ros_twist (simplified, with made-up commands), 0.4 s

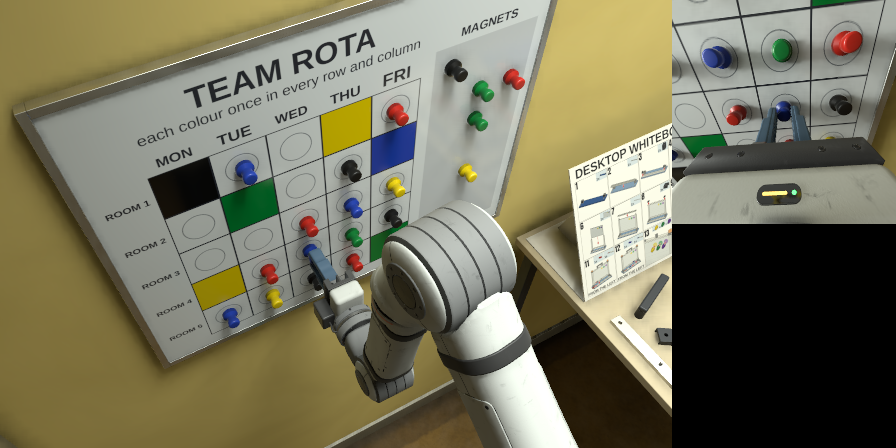R 599 230 1068, 94 33 0, -1 1 -100, 19. Camera 19 246 1880, 63 -5 -78, -13 -99 -4

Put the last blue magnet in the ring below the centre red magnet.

twist: {linear: {x: 0.010, y: 0.004, z: 0.001}, angular: {x: 0.00, y: 0.00, z: 0.00}}
gripper: {position: 0.042}
